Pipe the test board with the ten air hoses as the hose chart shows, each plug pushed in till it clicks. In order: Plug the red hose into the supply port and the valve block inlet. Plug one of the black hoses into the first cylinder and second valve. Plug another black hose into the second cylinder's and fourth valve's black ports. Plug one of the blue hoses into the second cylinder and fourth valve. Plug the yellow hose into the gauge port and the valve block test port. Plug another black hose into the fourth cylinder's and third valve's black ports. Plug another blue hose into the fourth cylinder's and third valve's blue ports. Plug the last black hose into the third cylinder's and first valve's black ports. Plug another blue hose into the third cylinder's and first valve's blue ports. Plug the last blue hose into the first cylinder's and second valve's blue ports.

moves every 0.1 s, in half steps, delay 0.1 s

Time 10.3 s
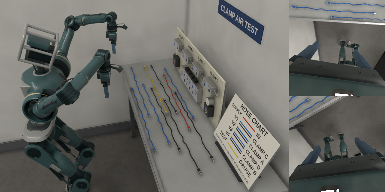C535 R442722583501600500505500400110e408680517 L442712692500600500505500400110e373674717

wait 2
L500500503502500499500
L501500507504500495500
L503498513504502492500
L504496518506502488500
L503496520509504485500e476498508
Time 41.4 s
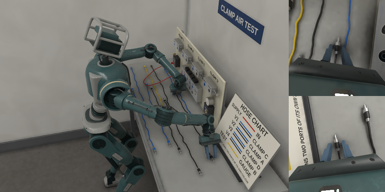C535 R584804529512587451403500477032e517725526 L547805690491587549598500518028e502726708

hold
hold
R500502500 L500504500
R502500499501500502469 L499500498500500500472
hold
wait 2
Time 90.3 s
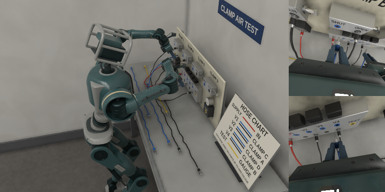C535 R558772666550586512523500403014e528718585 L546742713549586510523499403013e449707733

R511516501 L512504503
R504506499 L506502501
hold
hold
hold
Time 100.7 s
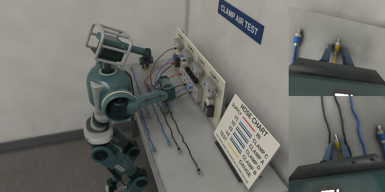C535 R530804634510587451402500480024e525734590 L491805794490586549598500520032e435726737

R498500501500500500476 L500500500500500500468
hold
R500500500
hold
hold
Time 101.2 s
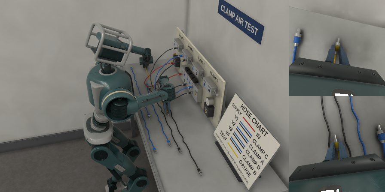C535 R529804634510587451402500480014e525734590 L491805794490586549598500520014e435726737

hold
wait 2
R499486506 L502486493
R498470514 L502468486
R493452523 L502448476
R485442527 L495438471
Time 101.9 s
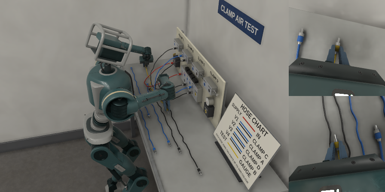C535 R529800636510587451402500480014e525733591 L491801791490586549598500519013e433726737

R459448516 L472448471
R434464500e500472503 L445464475
R419476487 L426476477
R417478481498498501500 L426478477500502500500
R446462486498492501500e495456504 L457462468500510500500
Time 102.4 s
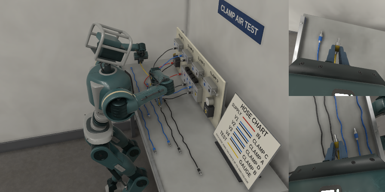C535 R514789637511587451402501479013e524726593 L479789784491586549598500519013e416729735

R481442495500484500500e493428501 L494444459498516501500
R508428501500478500500e489420499 L522430453498520501500
R525422503500476500500e488424494 L536420449500522500500
R531420504498476501500e484422489 L542418447500524500500
R531418507498474501500e480426490 L544418446498526501500
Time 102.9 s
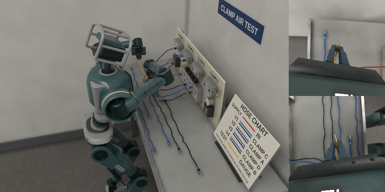C535 R512771637519586454407500462013e522709592 L481771772500586550600500501013e407732732

R531416507500474500500e477428487 L543418448500526500500
R531418507500474500500e476434483 L542418447500524500500
R531418507500474500500e472436484 L542418447499524498500
R531420507499474498500e472442484 L542420447499524498500
R531428507499474498500e481456482 L545428444500526500500
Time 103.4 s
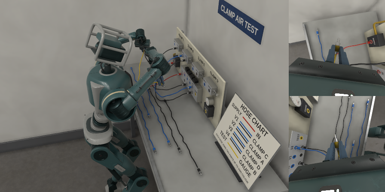C535 R520748639530586460420500440013e515689588 L492748757512586549597499477013e415728735

R532440508500472500500e484464482 L547442440500528500500
R536466507500468500500e486470483 L552466434500530500500
R537486509499466498500e499486483 L555486427500534500500
R539498510502464499500e509496483 L558496425500536500500
R540500512502464499500 L559500423499534498500
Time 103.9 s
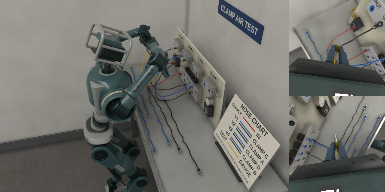C535 R529737641542586470441500419013e512680584 L506737739526586544587499450013e426720737

R539500510500462500500 L558502422499534498500
R539500510500462500500 L557502423500536500500
R539502510500464500500 L558500422500536500500
R539502510500464500500 L558500422497536500500
R536500510500464500500 L557500423497534500500
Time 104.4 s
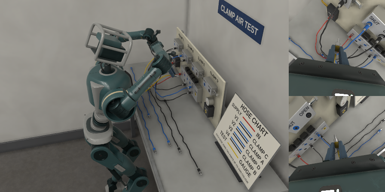C535 R540738644550586486473500404013e516681578 L523737717539586533565499424013e439714736

R534500511500466500500 L553500425500534500500
R527500509500472500500 L543500441502528499500
R518500506502480499500 L529500459499518498500
R508498504 L512500480499508498500
R503500500500498500500 L504500495
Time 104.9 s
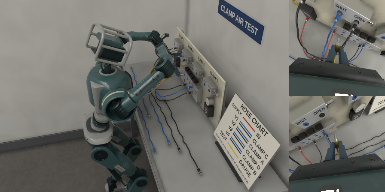C535 R548737646552585499498500400013e520683572 L534738702546586522545499411013e452710734

R500500500
hold
hold
hold
B500496500
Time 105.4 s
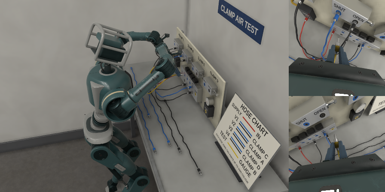C535 R548737646552585499499500400013e521684572 L534738701546586522545499411013e452710734

B500490500
B500484500
B499479500
B499475500
B500471500
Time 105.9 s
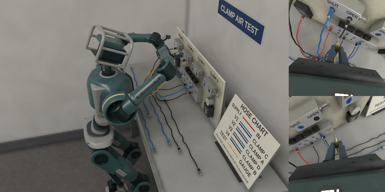C535 R550737639552585499498500400013e522683566 L536738694546586522545499411013e453710727

B500468500
B499466500
B499465500
B499465499
B499467499
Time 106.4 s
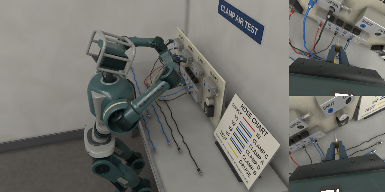C535 R553737621552585499498500400013e526683548 L540737676547586522545499411013e457710710

B500470500
B500474500
B500478500
B499482500
B500488500
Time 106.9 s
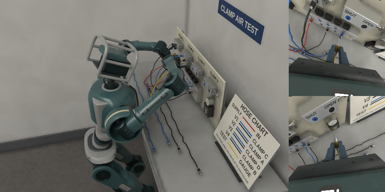C535 R557737606552585499498500400013e529683533 L543737661546586522545499411013e461710695

B500494500
hold
hold
hold
hold
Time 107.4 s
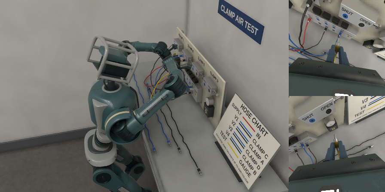C535 R557737604552585499498500400013e530684529 L544738659546586522545499411013e461710691

hold
hold
R504520502500496500500 L505518491500504500500
R510544503500490500500 L514540479500510500500
R515574503500484500500 L525568468500514500500
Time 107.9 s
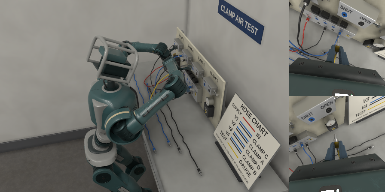C535 R558741604552585500501500400014e530684529 L545740658547586521543499410013e462711691

R519594505500482500500 L531586458500518500500
R519602505500480500500 L533594454500522500500
R521600507500478500500 L531594455499522498500
R523594507501482502500 L533588467499516498500e531522491
R529584508501488502500 L535580480500512500500
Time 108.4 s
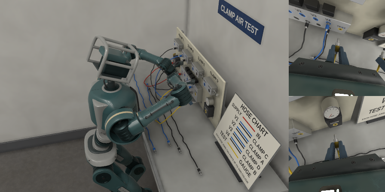C535 R564766606551585509519500402014e537696529 L553764647550586513526499404013e469718690

R536572507 L539570492
R537562509 L538562503
R531546507 L531546507
R519528505 L519530505
R510514503 L510514503
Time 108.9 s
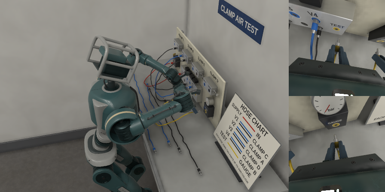C535 R573783608551586511522500402014e540708532 L563781646550586511523499403013e477723687

R503506500
L500500500
L500500500
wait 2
R516492495 L513496513
R531488491500498497500 L522494526
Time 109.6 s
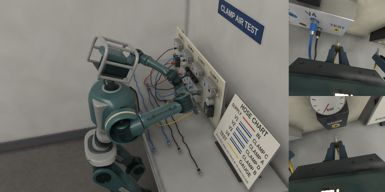C535 R573785608551585511522500402014e541710532 L564782646550586511523499403013e478724687

R529494495 L523498520
R522502498 L519502511
R517506502 L515504506
R515504503 L514504505
R512502503 L512502503
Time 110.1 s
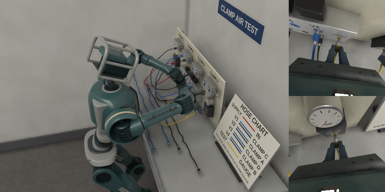C535 R580784607552585512523500403014e541711531 L569782651550586511523499403013e480724686

R512500503 L514502502
L511502501
R510500503
L508502501
hold
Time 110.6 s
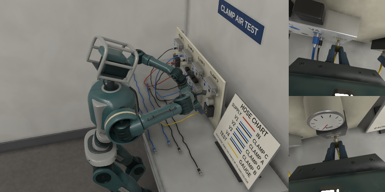C535 R581784607551585512523500403014e541712532 L571782651550586511523499403013e481724685

hold
R510500503 L511502501
R518500504 L518502504
R525500506 L524502504
R529500508 L529502505
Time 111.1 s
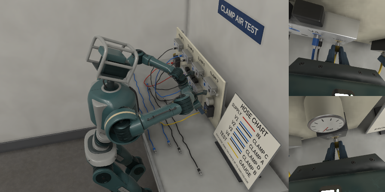C535 R582784608551585511523499403014e541713532 L571782652550586511523499403013e482724685

R529500508 L529504505
hold
hold
R507502502 L508504501
R497500500 L496502498
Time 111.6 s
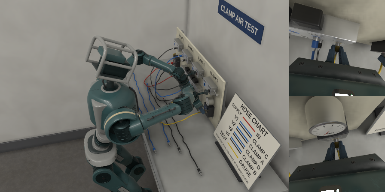C535 R584784608550586511522499403014e541714533 L573782652549587511523499403013e483724684

R494500499 L495502496
R494500499 L496502498
hold
hold
R496500498500500500515 L496502498498500501515
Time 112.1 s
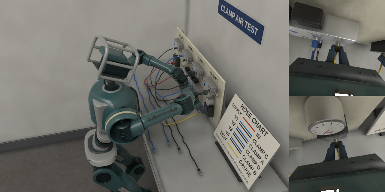C535 R584784608552585512523500403014e541712532 L573782652551585511523499403013e482725685

hold
hold
R501500502
R501500502 L503500500
hold
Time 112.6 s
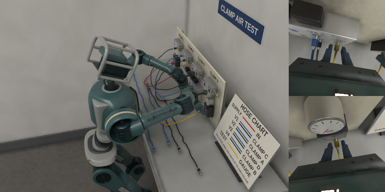C535 R583784608552585512523500403029e541712532 L572782652550586511523498403028e481725685

R500492500 L500492500
R496480498 L494480499
R482464496500500500504 L482464496500500500504
R465450491 L465448491
R456450483498506501500e492452483 L454444493500496500500e470472511
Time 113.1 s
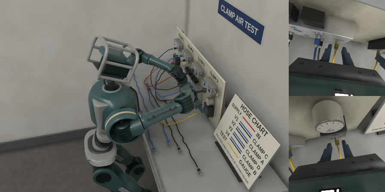C535 R580778607552585512523500403033e541709531 L569776651550586511523498403032e480723686

R455464474498514501500e490458487 L450448498500486500500
R461486467500522500500e493472491 L454460503501478502500
R469504461501530502500 L459470506501470502500
R474516457500536503500 L463476508500464500500
R476520456498536501500 L465478510500462500500
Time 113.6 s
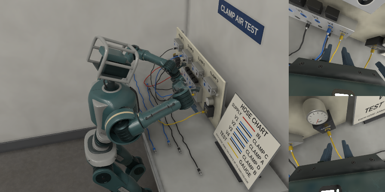C535 R570773599552585503504501400033e539700527 L557765651547586520541499409032e474717688

R473520455500536500500 L463478511498462501500
R472518454500538500500 L462476510498464501500
R472518454498538501500 L462476510501464502500
R473520455498536501500 L462478510501462502500
R473520455501536502500 L463476508500462500500
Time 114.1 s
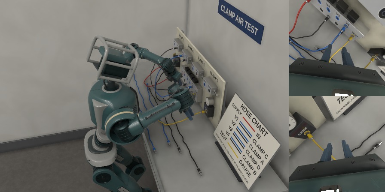C535 R562778586550585484469501405033e539700527 L546758654537586535570499429032e474714688

R472518454501536502500 L462476507500464500500
R470518455498538501500 L461476508501464502500
R471520457498538501500 L459478509501462502500e501476494
R471520457500536500500 L461478508500462500500e495464494
R470518455500536500500 L461476508500462500500e492460493
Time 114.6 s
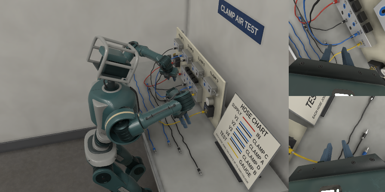C535 R555784574541586469438501422033e540702525 L535752656522586546591499458032e474710687

R468518456498538501500 L459476506498464501500e488456491
R468518456500538503500 L459476506498464501500e487454490
R471518457501536502500 L459476506501462502500e486454488
R471518457500536500500 L459476506501462502500e483454488
R468518456498536501500 L459476506500464500500e480456488
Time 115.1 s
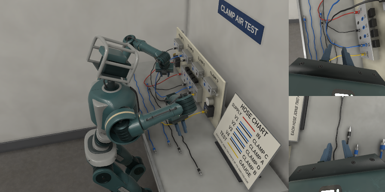C535 R546789562527586457415501448033e542704521 L524745657504586550600499492032e471698684

R468518459498536501500 L461476505500464500500e477456487
R473516465500532500500 L465480504500468500500e480464488
R479512473500524500500 L475484504498476501500e485476491
R488508484500514500500 L484490502498486501500e491486495
L493498501501494502500
